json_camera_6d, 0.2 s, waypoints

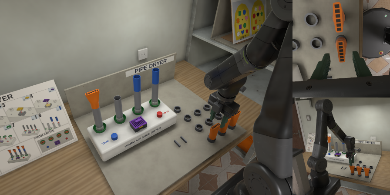R 304 100 831, 0 77 63, 56 52 -64, 44. Base. Camera 743, 0 -77 -63
{"arm": {"position": [0.304, 0.100, 0.831], "rotation": [0.827, -0.356, 0.436, 0.562, 0.524, -0.640], "gripper": 0.044}, "base": [0.000, 0.000, 0.000]}

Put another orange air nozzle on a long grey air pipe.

{"arm": {"position": [0.304, 0.110, 0.838], "rotation": [0.827, -0.352, 0.438, 0.562, 0.526, -0.638], "gripper": 0.044}, "base": [0.000, 0.000, 0.000]}
